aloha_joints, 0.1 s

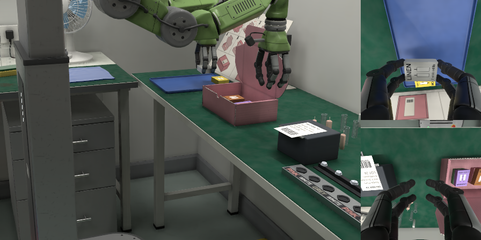R joints 2 -12 63 62 60 -147 -33, 497 -209 911, 0 0 -100, -2 100 0, 21, tips 19 -19 147, 18 18 146, -18 18 147, -18 -18 146. L joints 18 6 54 32 36 -112 -79, 548 347 828, 0 0 -100, 13 99 0, 61, tips 19 38 146, 18 -39 146, -18 -39 146, -18 39 146. Torso joints 738. Base. Camera -285 -1436 1281, 36 88 -32, 93 -37 2
[0.308, 0.102, 0.950, 0.559, 0.636, -1.959, -1.371, 0.49, 0.019, 0.038, 0.146, 0.018, -0.039, 0.146, -0.018, -0.039, 0.146, -0.018, 0.039, 0.146, 0.030, -0.207, 1.092, 1.076, 1.039, -2.566, -0.582, 0.17, 0.019, -0.019, 0.147, 0.018, 0.018, 0.146, -0.018, 0.018, 0.147, -0.018, -0.018, 0.146, 0.738, 0.000, 0.000, 0.000]

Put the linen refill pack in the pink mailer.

[0.251, 0.008, 1.054, 0.613, 0.689, -2.056, -1.446, 0.37, 0.019, 0.022, 0.144, 0.018, -0.015, 0.141, -0.018, -0.015, 0.141, -0.018, 0.015, 0.142, 0.030, -0.208, 1.092, 1.076, 1.039, -2.566, -0.581, 0.17, 0.019, -0.018, 0.147, 0.018, 0.019, 0.146, -0.018, 0.019, 0.147, -0.018, -0.019, 0.146, 0.738, 0.000, 0.000, 0.000]
